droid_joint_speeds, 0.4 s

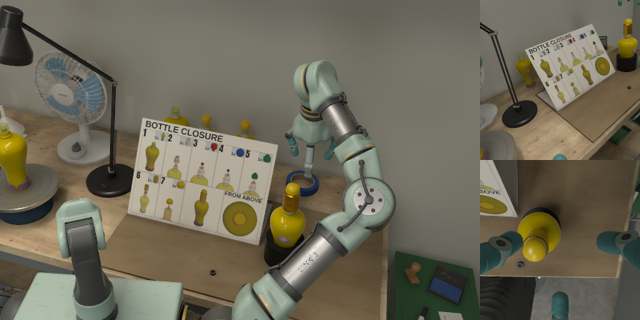R joints 143 48 -111 78 -128 144 -82, 473 -395 354, 17 -11 -98, -63 -78 -3, 75, tips 0 -46 147, 39 23 146, -39 23 146. L joints 25 58 58 126 -90 106 -100, 294 351 355, 65 -75 -8, -70 -64 32, 142, tips 0 82 147, 71 -41 147, -71 -41 147. Torso joints 318. Base. Camera -450 -228 1016, 81 1 -59, 5 -100 6

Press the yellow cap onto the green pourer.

[0.14, 0.29, 0.17, 0.65, -0.31, -0.21, 0.51, 0.47, 0.000, 0.000, 0.000, 0.000, 0.000, 0.000, 0.000, 0.000, 0.000, 0.00, 0.00, 0.00, 0.00, 0.00, 0.00, 0.00, 0.00, 0.000, 0.000, 0.000, 0.000, 0.000, 0.000, 0.000, 0.000, 0.000, 0.000, 0.000, 0.000, 0.000]
